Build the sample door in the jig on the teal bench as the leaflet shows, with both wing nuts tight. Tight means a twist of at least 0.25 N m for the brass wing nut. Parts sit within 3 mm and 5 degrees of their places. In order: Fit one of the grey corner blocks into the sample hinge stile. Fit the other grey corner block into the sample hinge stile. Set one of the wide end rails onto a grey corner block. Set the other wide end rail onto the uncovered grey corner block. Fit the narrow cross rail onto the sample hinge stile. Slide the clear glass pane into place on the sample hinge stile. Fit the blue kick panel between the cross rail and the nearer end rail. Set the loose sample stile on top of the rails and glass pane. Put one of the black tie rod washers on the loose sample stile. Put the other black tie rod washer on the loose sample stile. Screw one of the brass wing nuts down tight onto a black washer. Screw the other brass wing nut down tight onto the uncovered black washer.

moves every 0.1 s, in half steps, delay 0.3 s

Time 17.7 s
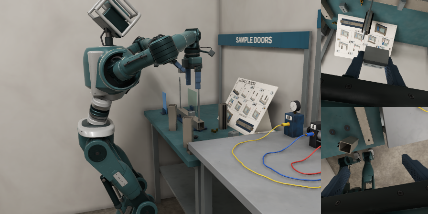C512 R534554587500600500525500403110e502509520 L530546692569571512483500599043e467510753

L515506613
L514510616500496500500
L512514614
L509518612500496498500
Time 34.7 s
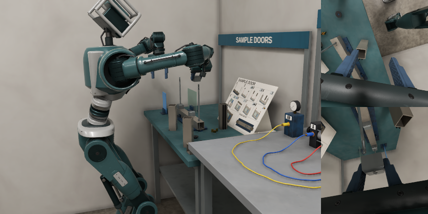C512 R548558680484571568403502475037e533519573 L496554674500600500405500531066e478512745

R500518500
R500514500
R500508500
hold
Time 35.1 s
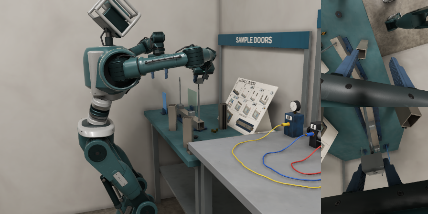C512 R552563683484571568403502475037e533521576 L496554674500600500405500531066e478512745

hold
hold
R500526500
R500554500
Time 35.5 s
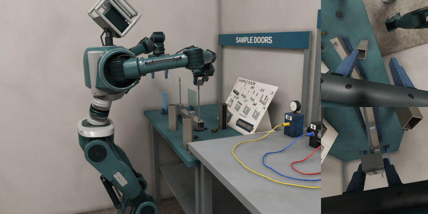C512 R552565683484571568403502475037e533522576 L496554674500600500405500531066e478512745

R500578500
R500584500
R500588500
R500590500
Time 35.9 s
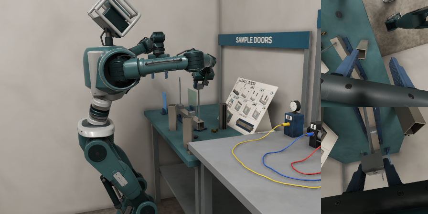C512 R552572683484571568403502475037e534525576 L496554674500600500405500531066e478512745

R500590500
R500590498
R500588498
R500584500
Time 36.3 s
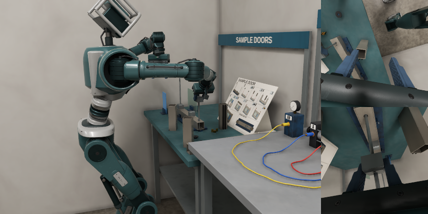C512 R552591683484571568403502475037e534535577 L496554674500600500405500531066e478512745

R500568500
R500546500
R500532500
R500522500e497508507
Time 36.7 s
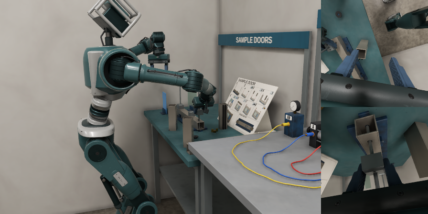C512 R552609683483571568403502474037e532547580 L496554674500600500405500531066e478512745

R500518500e500504508
R500514500
R500510498
L500500500
